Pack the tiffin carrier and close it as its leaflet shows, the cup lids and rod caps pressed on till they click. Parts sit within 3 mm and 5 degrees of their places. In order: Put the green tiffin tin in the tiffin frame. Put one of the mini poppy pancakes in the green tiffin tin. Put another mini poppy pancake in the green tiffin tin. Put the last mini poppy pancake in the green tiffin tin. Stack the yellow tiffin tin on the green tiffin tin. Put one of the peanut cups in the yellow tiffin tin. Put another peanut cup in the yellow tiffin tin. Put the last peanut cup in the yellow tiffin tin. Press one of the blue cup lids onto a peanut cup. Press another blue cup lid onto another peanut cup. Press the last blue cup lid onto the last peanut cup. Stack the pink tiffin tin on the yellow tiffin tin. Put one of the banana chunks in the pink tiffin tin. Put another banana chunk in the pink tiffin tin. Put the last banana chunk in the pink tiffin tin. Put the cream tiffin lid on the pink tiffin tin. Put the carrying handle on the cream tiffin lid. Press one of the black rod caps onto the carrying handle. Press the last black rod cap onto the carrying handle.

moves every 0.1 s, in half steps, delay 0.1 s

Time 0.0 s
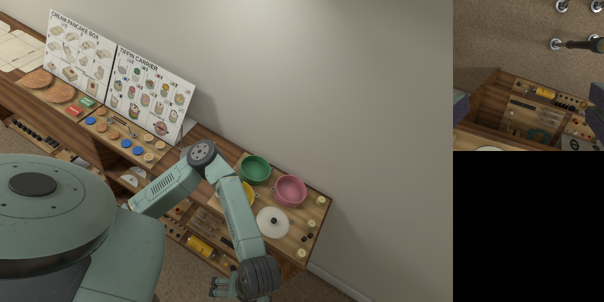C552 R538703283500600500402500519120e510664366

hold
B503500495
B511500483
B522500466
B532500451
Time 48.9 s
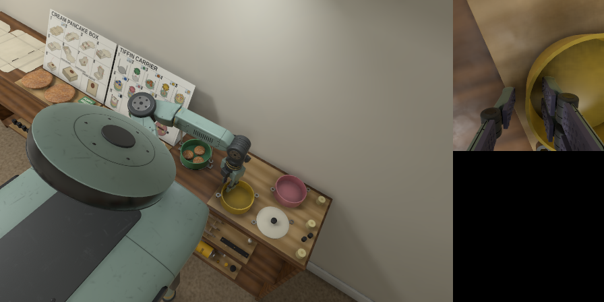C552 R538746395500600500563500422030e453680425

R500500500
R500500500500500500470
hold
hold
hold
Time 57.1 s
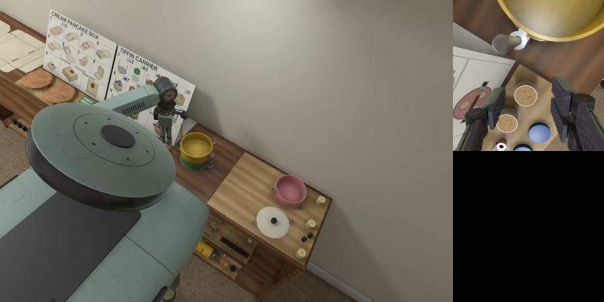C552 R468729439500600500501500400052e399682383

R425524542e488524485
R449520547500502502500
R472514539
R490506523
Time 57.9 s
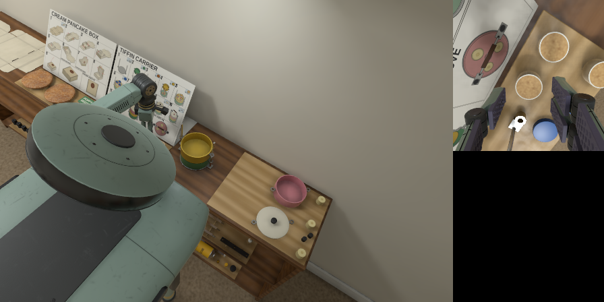C552 R450735449500600500499500400052e395688379

R500520500
R502542498
R502554498
R500550500
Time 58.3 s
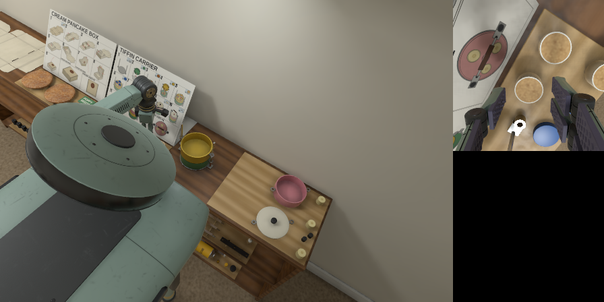C552 R450739449500600500499500400052e395690379

R500540500
R500530500
R500516500
hold
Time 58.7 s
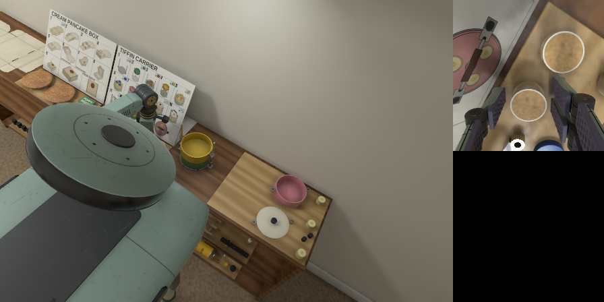C552 R450748449500600499499499400052e394694379

hold
R500500500500500500483
hold
hold
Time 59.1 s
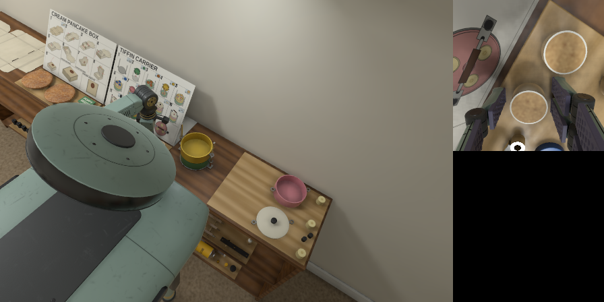C552 R450748449500600500499500400050e394694379

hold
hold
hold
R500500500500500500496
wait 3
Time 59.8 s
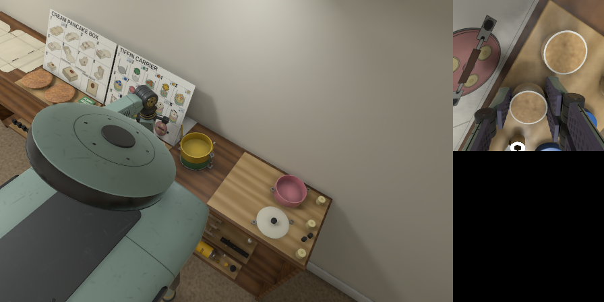C552 R450748449500600500499500400039e394694379

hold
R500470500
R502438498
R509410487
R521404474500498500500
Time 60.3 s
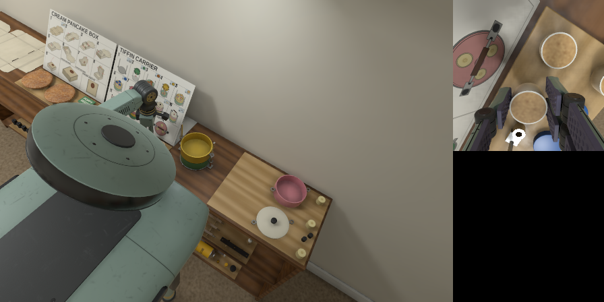C552 R450740449500600500499500400039e394691379

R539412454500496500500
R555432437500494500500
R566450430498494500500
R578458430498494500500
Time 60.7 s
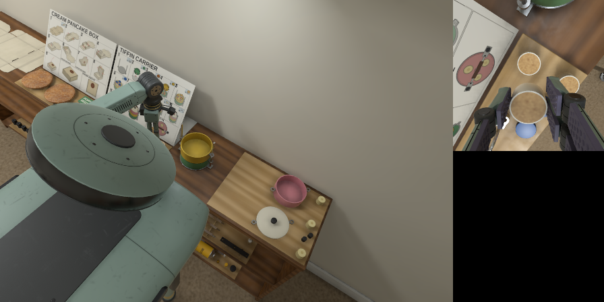C552 R459723438499600501502501400039e396681376

R586464443498494498500
R597466458498494498500
R602470486498494498500
R603480511498494500500e562472579
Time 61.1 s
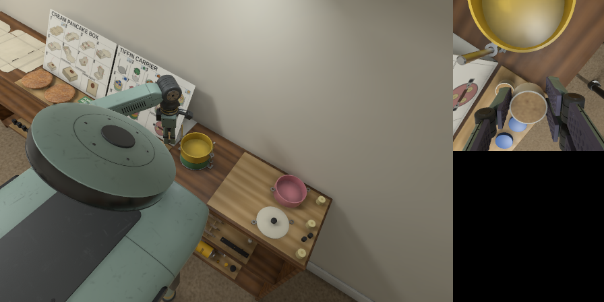C552 R477716428500600500506500400039e401673380

R590510523e555508586
R570540525500498498500e543524571
R540552518
R517544508
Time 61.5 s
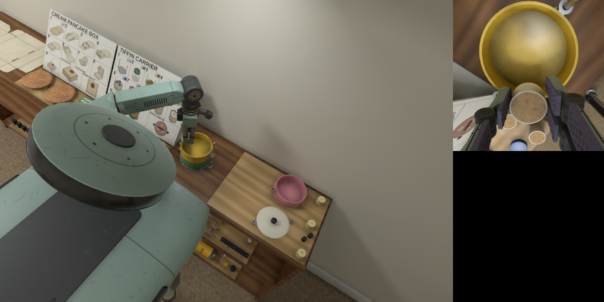C552 R494719432500600499509499400039e412671396

R504526502
hold
hold
R500500500
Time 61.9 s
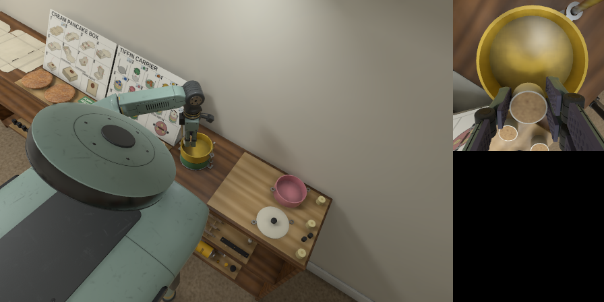C552 R495724433500600500509500400039e412674398

R500504500
R500520500
R500538500
R502546500
R502544500
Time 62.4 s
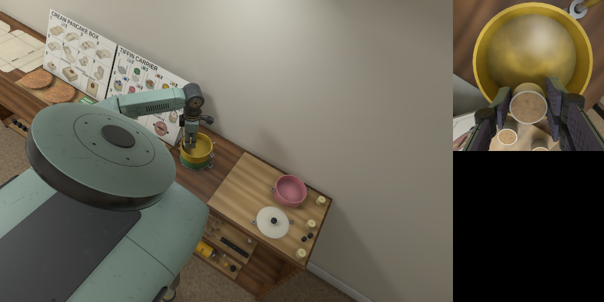C552 R495728433500600500509500400039e412675398

R500536498
R500526500
R498514500
R500506500500500500510
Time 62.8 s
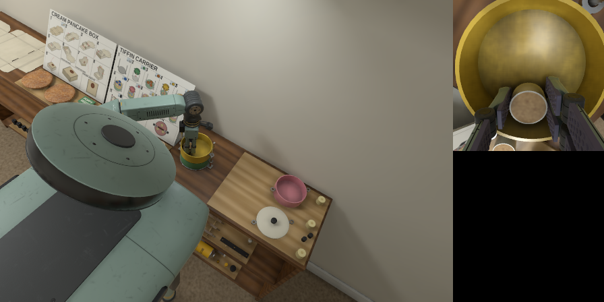C552 R495735433500600500509500400039e411679399

R500502500500500500507
hold
hold
hold
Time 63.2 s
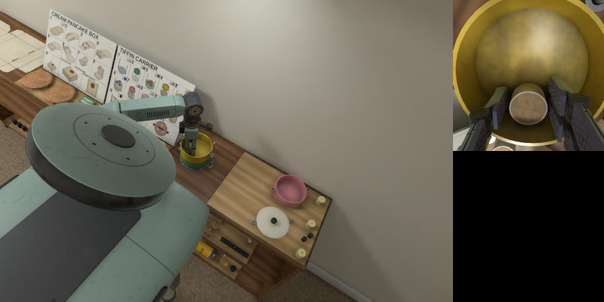C552 R495736433500600500509500400046e411679399

hold
R500472500
R500440500
R500412500
R500398500
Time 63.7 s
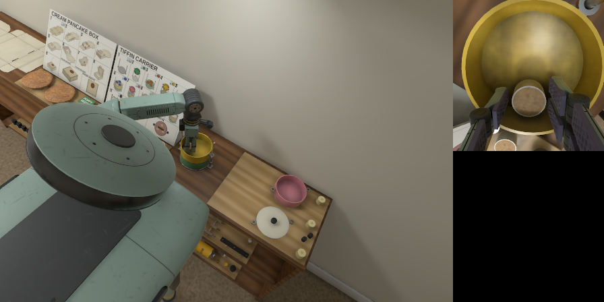C552 R495730433500600500509500400046e412677399

R500392500
R500390500
R498388500500498502500e522472504
R494398501500494502506e519484510
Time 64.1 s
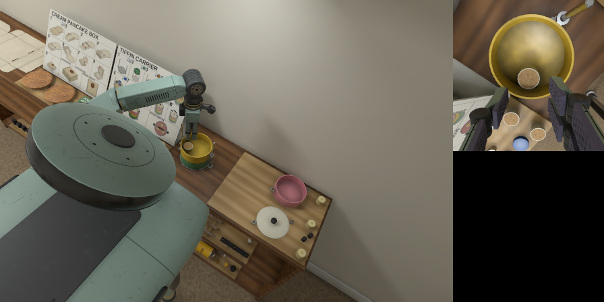C552 R495708433501600500509500400046e415667396

R477440508500482500500e502494498
R461484512500470500500e483510488
R450532513500462500500e470526483
R450560515500460500500
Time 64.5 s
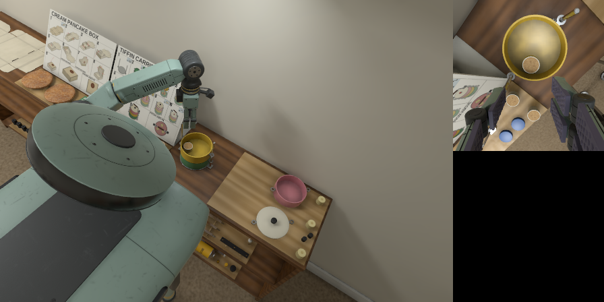C552 R491695434500600500520500402052e415666396

R450574515500460500500
R450574515500462500500
R450574513500462500500
R452572513500462500500
